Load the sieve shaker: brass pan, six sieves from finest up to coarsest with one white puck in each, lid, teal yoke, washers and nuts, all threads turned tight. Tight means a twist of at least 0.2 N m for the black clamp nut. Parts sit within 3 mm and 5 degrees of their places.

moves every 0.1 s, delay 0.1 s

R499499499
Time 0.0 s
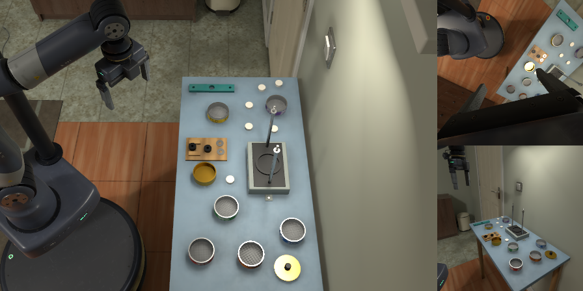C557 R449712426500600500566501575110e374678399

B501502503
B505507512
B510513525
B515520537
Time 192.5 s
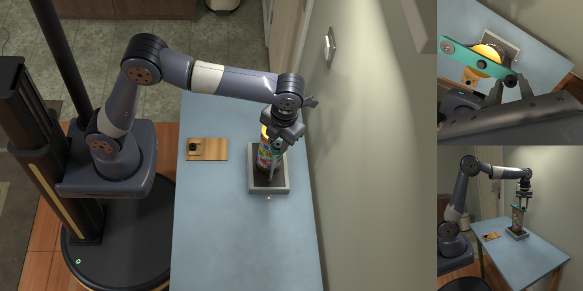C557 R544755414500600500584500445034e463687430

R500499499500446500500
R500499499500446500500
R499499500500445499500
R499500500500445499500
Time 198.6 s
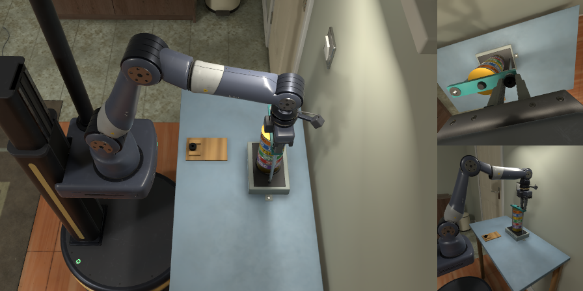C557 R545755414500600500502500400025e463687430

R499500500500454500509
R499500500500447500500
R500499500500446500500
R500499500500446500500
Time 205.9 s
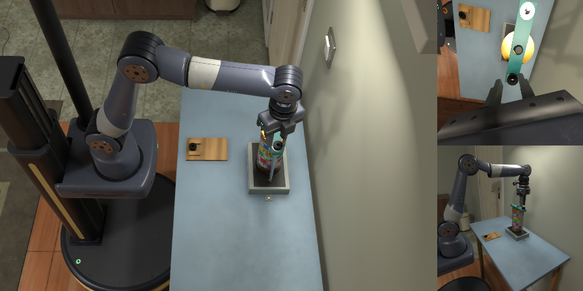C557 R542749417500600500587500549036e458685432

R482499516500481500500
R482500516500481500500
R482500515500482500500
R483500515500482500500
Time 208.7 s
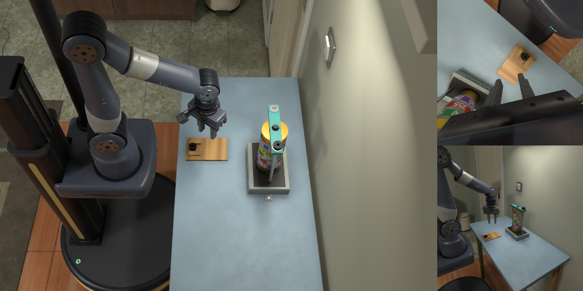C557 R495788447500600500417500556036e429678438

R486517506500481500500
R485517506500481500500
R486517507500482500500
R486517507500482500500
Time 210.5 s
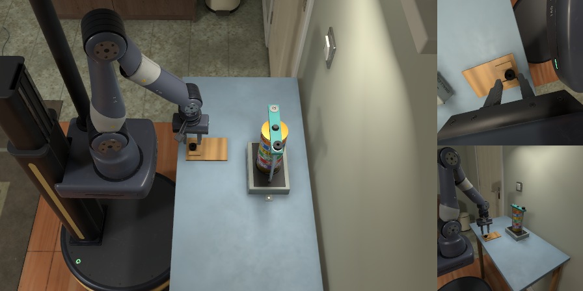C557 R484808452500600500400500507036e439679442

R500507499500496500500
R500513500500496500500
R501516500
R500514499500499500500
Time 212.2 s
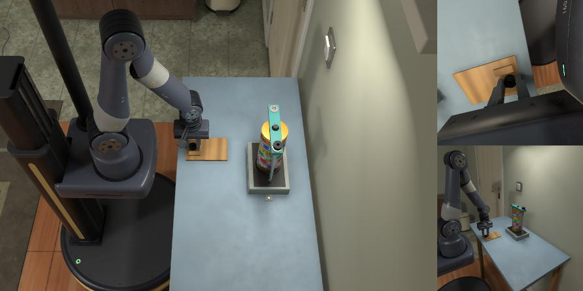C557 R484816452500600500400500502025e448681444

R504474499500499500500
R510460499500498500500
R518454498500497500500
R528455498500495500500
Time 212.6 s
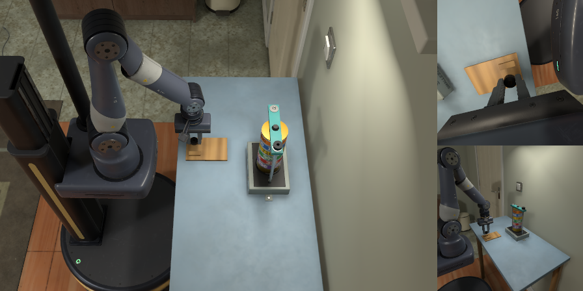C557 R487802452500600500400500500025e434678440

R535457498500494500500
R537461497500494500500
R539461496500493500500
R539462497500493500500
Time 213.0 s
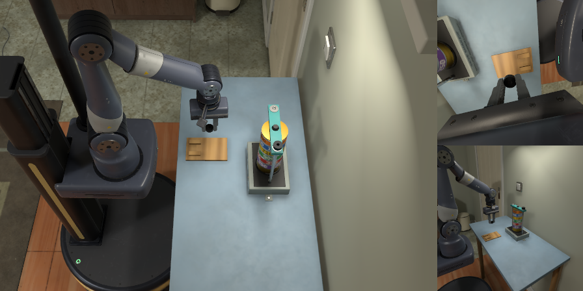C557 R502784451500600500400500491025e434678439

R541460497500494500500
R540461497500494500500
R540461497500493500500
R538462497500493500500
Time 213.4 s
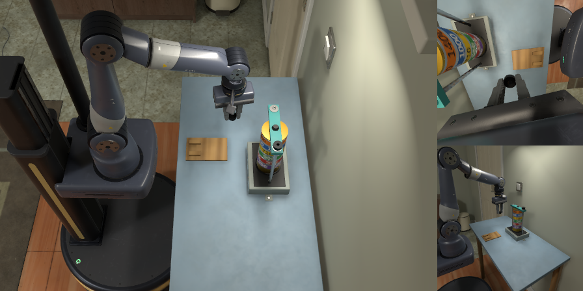C557 R520766450500600500402500481025e442679440

R539462497499494499500
R538463497500494499500
R537465497500494500500
R531472497500495500500
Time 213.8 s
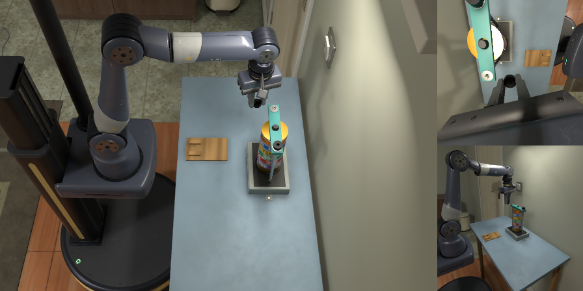C557 R537749449500600500404500471025e455683441

R522488498500496500500
R513508499
R506519499500499500500
R501519499
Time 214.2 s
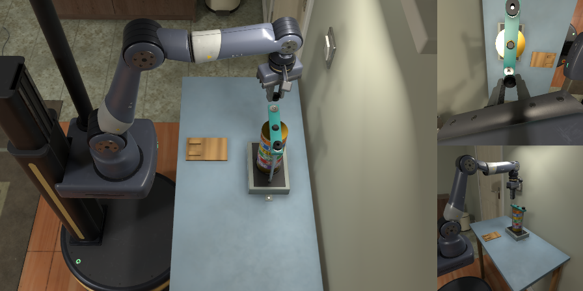C557 R545747448499600500406499466025e462686441

R499513499
R499506500
hold
hold
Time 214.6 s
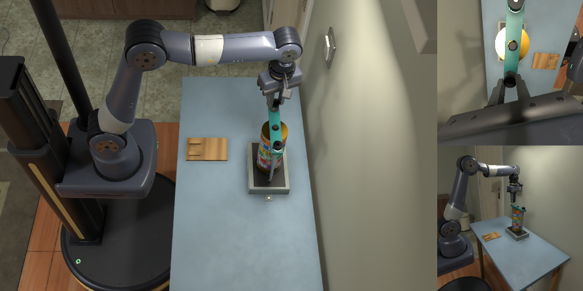C557 R545751448499600500406499466025e462686441

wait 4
R498499499
hold
hold
hold
R499500499
R499501499500500499500
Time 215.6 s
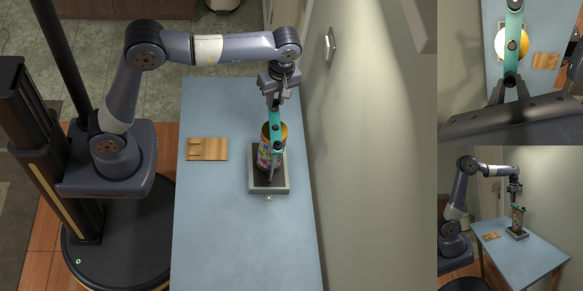C557 R545751448499600500406499466025e462686441

R499503500
R499504500
R499504499
R499504499
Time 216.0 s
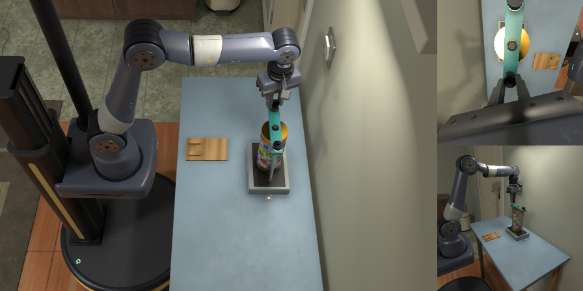C557 R545753448500600500406500466025e462686441

R499503499
R499503499
hold
hold
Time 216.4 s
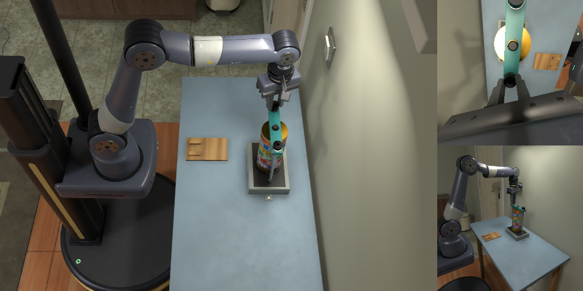C557 R545754448501600500406501466025e462686441

R498500499500522501500
R498500499500544501500
R498500499500552500500
R498500499500552500500
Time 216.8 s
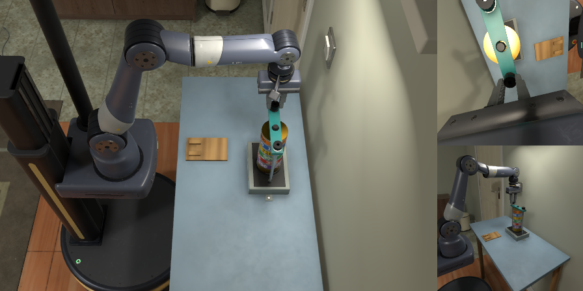C557 R545754448501600500402501518025e462686441

R498500499501552501500
R498500499501552501500
R498500499500551500500
R497500499500553500500
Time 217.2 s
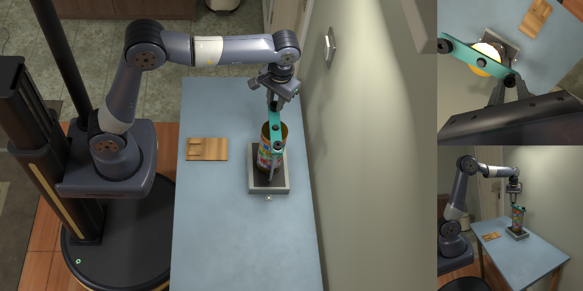C557 R545754448501600500443501582025e462686441

R497500499501553501500
R497500499501553501500
R497500500501553501500
R497500500500552501500
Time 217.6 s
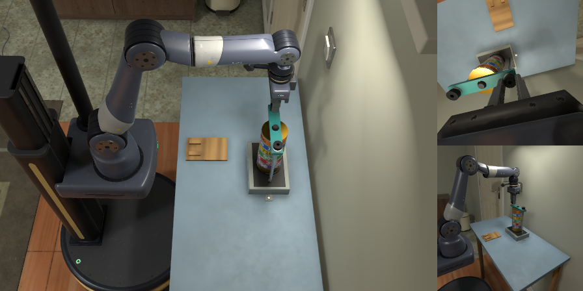C557 R545754448500600500519500598025e462686441

R498500500501553501500
R498500500501552500500
R498500500500552500500
R498499500501551500500
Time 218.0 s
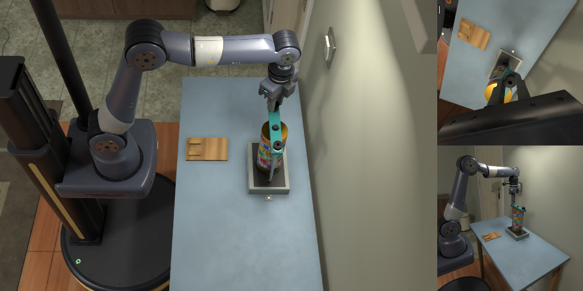C557 R545754448500600499583500555025e462686441

R498499500501552500500
R498499500500551500500
R498499500500552500500
R499498500501553500500
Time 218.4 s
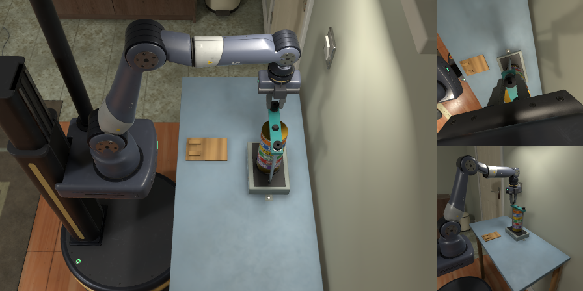C557 R545754448500600500598500479025e462686441

R499498500501552500500
R499498500501552500500
R499498500500552500500
R499498500500548500500
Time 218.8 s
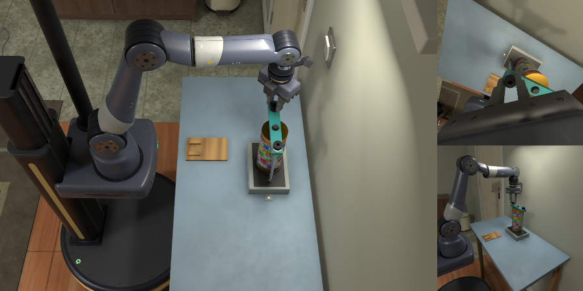C557 R545754448500600500553500415025e462686441

R499498500501529500500
R499498500501510500500
hold
hold
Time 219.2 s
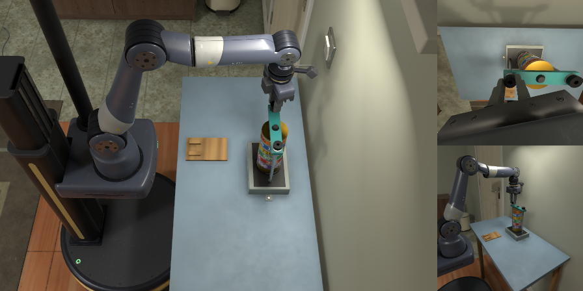C557 R545754448500600500529500404025e462686441

R499499500500500500500
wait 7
R499499500500496500510
R499499500500477500500
R499498500500456500500
R499498499500447500500
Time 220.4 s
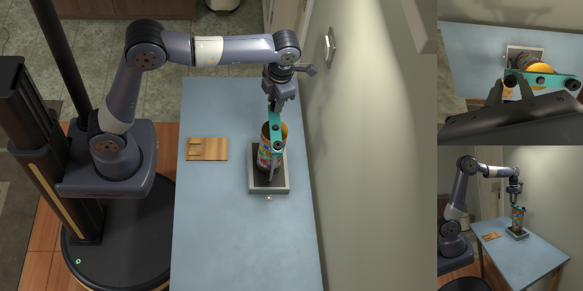C557 R545754448500600500551500414035e462686441

R499499499500446500500
R500500499500445500500
R500500499500446500500
R499500499500446500500
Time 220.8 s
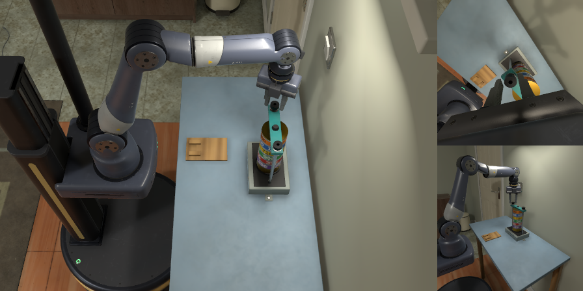C557 R545754448500600500598500480035e462686441

R499500500500446500500
R499499500500445500500
R499499499500445500500
R499499499500445500500
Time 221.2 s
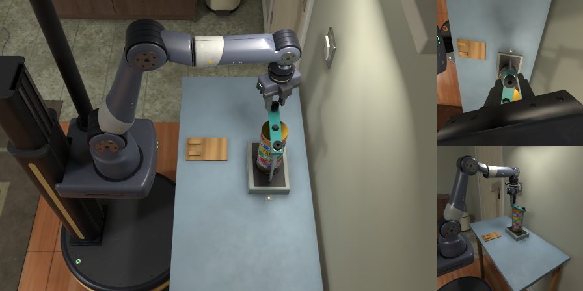C557 R545754448500600500580501559035e462686441

R499500499500446500500
R499500500500446500500
R499500500500447500500
R499500499500446500500
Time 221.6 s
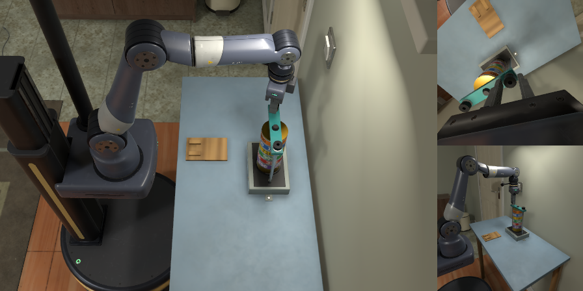C557 R545754448500600500511500599035e462686441

R499499499500445500500
R499499499500446500500
R499500500500446500500
R500500499500445500500
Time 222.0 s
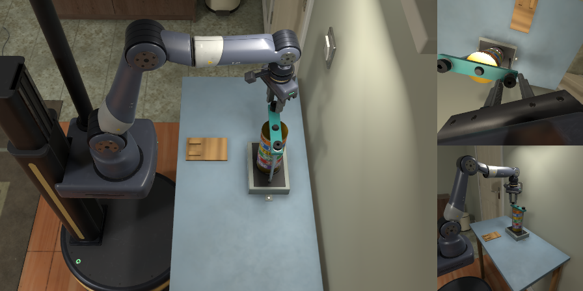C557 R545754448500600500433500574035e462686441

R500500499500446499500
R499499499500445499500
R498499500499446500500
R499500500499445500500
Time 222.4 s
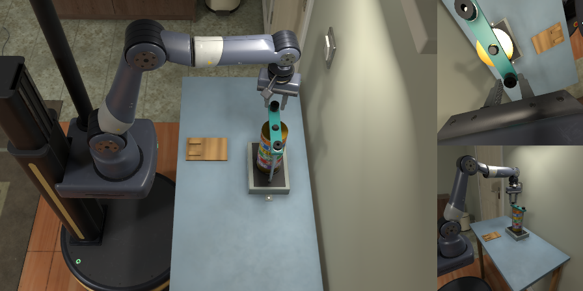C557 R545754448500600500400500501035e462686441

R500500500500446500500
R499499499500446500500
R499499499500446500500
R499500499500446500500
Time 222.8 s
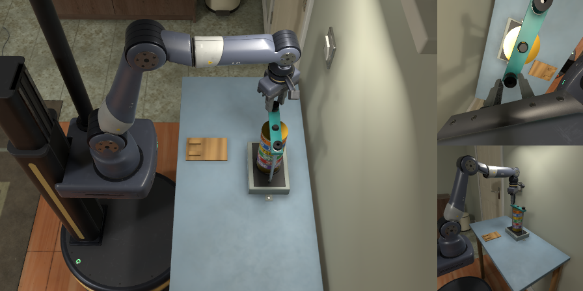C557 R545754448500600500432500426035e462686441

R499500499500449500500
R499499500500469499500
R499499500500490499500
hold
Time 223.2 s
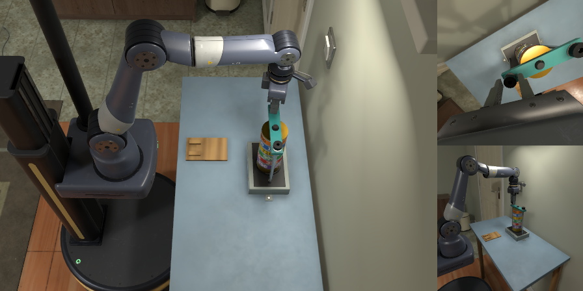C557 R545754448500600500485500401035e462686441

hold
R499499499500524500479
R499500499501547500500
R500500499501554500500
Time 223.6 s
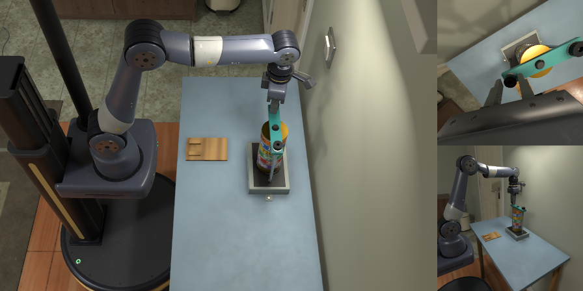C557 R545754448500600500462500408031e462686441

R500499499500554500500
R500499499500554500500
R499499499500554500500
R499499499500554500500
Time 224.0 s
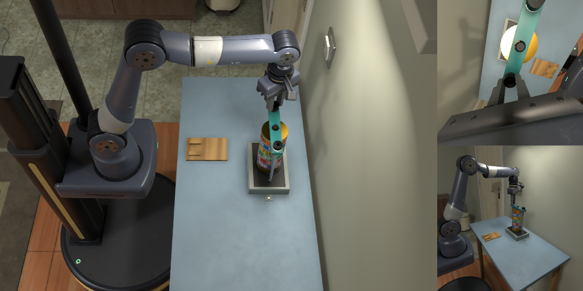C557 R545755448500600500406500467025e462686441

R499499499501554500500
R499499499501554500500
R499499499500555500500
R498499499500555501500
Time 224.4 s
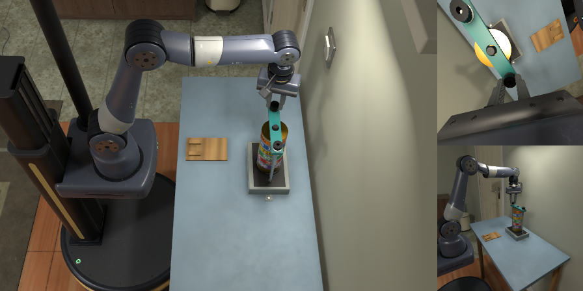C557 R546755448500600500411500546025e462686441

R498499499501555500500
R498499499501555500500
R498499499500555501500
R498499499500555501500
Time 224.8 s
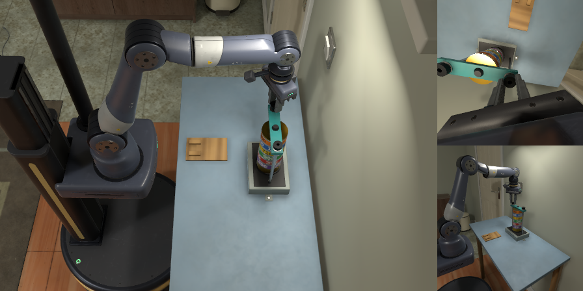C557 R546755448500600500475500597025e462686441

R498499500501555500500
R498499500501554500500
R498499500501555500500
R498499500501554500500
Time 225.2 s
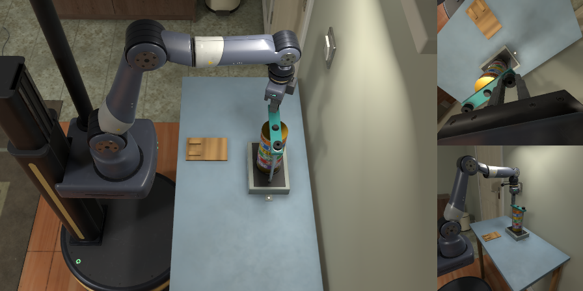C557 R546755448500600500555500584025e462686441

R498499500501555500500
R498499500501555500500
R498499501501555500500
R498499501501554500500
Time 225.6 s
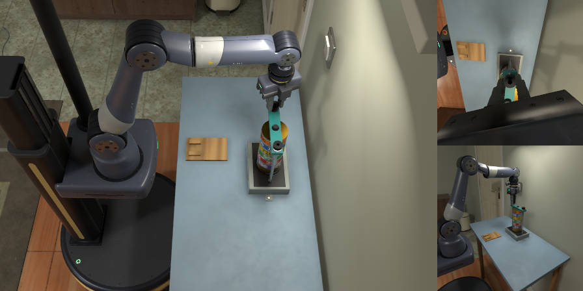C557 R545755448500600500599500515025e462686441

R499499501501554500500
R499499501500555500500
R499499501500555500500
R499499501501555500500
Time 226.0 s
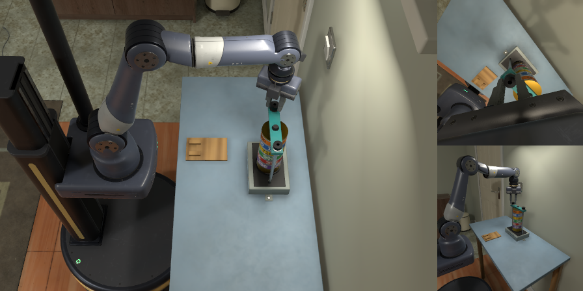C557 R545755448500600500578500437025e462686441

R499499500501550499500
R499499500500532500500
R500499500500511500500
hold
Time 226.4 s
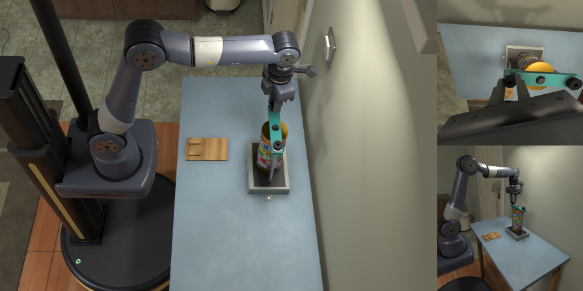C557 R545755448500600500529500404025e462686441

hold
R500499500500477500510
R500499500500454500500
R499500500500446500500
